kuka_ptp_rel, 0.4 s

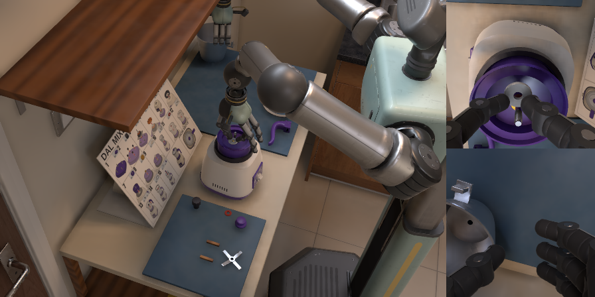R joints 107 47 -136 45 -74 32 -13, 589 -596 173, 0 0 -100, -19 98 0, 28, tips 0 -24 145, 23 22 146, 0 22 147, -23 22 147. L joints 122 2 -118 99 -58 28 -8, 481 -37 226, 0 0 -100, 97 -25 0, 10, tips 0 10 145, 23 -78 145, 0 -18 147, -23 -79 145. Torso joints 816. Base. Camera 427 989 1291, 5 -67 -74, -99 -13 5

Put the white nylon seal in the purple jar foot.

R: PTP_REL {A1 -0.14, A2 -0.13, A3 -0.09, A4 -0.29, A5 0.04, A6 0.20, A7 -0.11}
L: PTP_REL {A1 2.08, A2 -1.12, A3 2.02, A4 -1.58, A5 -1.73, A6 3.06, A7 0.01}
L: GRIP(0.0)
